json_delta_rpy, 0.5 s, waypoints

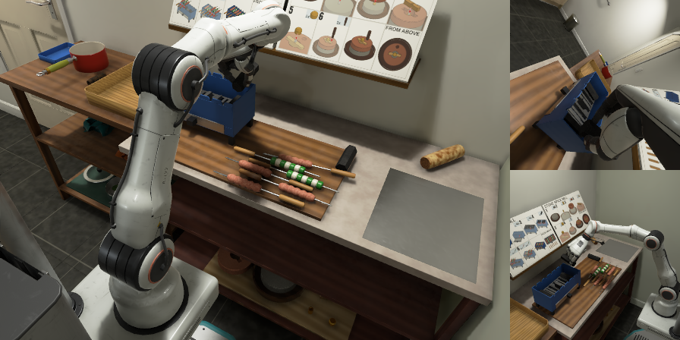R 723 142 1101, 41 3 -91, -1 100 3, 16, tips 22 40 176, 22 92 178, 9 64 89, -15 61 79, -31 60 73. Base. Camera -224 -400 1678, 67 33 -66, 47 -88 3

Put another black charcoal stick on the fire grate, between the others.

{"arm": {"position": {"x": -17.2, "y": 193.0, "z": -13.5}, "rotation": {"roll": 13.3, "pitch": 16.1, "yaw": 4.0}, "grip": 0.00, "thumb": {"thumb_x": 1.9, "thumb_y": 25.8, "thumb_z": -7.8}, "index": {"index_x": 3.9, "index_y": -25.1, "index_z": -8.2}, "middle": {"middle_x": 0.0, "middle_y": -0.5, "middle_z": 0.0}, "ring": {"ring_x": -0.3, "ring_y": 0.1, "ring_z": 0.0}, "little": {"little_x": 0.8, "little_y": -0.5, "little_z": 0.6}}}
